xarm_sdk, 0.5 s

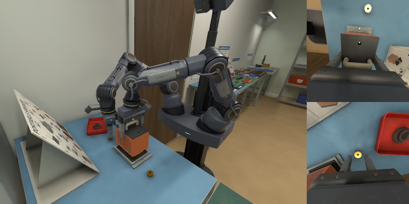R 558 -182 44, 0 0 -100, -34 -94 0, 39. L 530 -32 126, 0 0 -100, 100 -1 0, 89. Base. Camera 859 395 499, -67 -63 -40, -70 71 6
right.set_servo_cartesian([557.9, -182.4, 44.5, -179.8, 0.1, -19.8])
right.set_gripper_position(302)
left.set_servo_cartesian([530.1, -32.5, 125.5, 179.8, -0.1, 89.6])
left.set_gripper_position(690)
base.move(0.0, 0.0, 0.0)

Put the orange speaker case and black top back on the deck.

right.set_servo_cartesian([557.5, -182.5, 44.4, -179.8, 0.1, -19.8])
left.set_servo_cartesian([530.6, -32.3, 115.9, 179.7, 0.0, 89.5])
left.set_gripper_position(661)
base.move(-0.2, 0.1, 0.0)
